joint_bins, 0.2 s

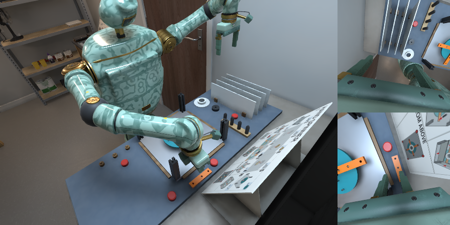R joints 102 11 -100 51 -103 92 -71, 640 -76 896, 0 17 -99, 99 -14 -3, 30. L joints 169 74 -132 114 164 -134 86, 384 393 1109, 0 0 -100, 0 -100 0, 110. Torso joints 257. Base. Camera 893 -313 1452, -65 40 -65, 62 78 -13

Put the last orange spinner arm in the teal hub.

118 120 127 107 130 121 104 70 128 128 128 128 128 128 128 255 128 128 128 128
